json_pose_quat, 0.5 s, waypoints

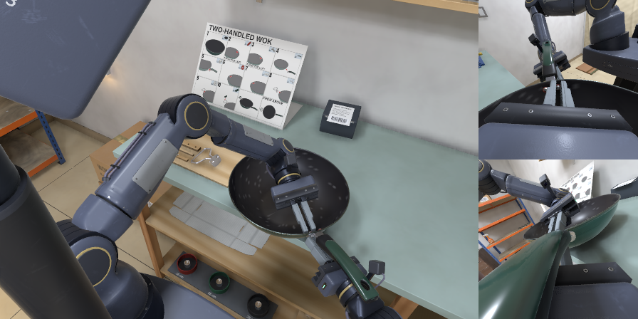R 419 -122 67, 53 85 -2, 80 -50 -32, 7. L 439 -98 88, -67 -71 -22, -68 70 -21, 8. Base. Camera -63 -209 746, 63 39 -67, 52 -85 0
{"right": {"position": [0.419, -0.122, 0.067], "rotation": [0.435, -0.672, -0.243, -0.548], "gripper": 0.007}, "left": {"position": [0.439, -0.098, 0.088], "rotation": [0.542, 0.232, -0.747, 0.307], "gripper": 0.008}, "base": [0.000, 0.000, 0.000]}

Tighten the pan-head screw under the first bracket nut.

{"right": {"position": [0.419, -0.122, 0.068], "rotation": [0.435, -0.672, -0.242, -0.549], "gripper": 0.004}, "left": {"position": [0.436, -0.095, 0.083], "rotation": [0.311, -0.246, -0.772, 0.496], "gripper": 0.006}}
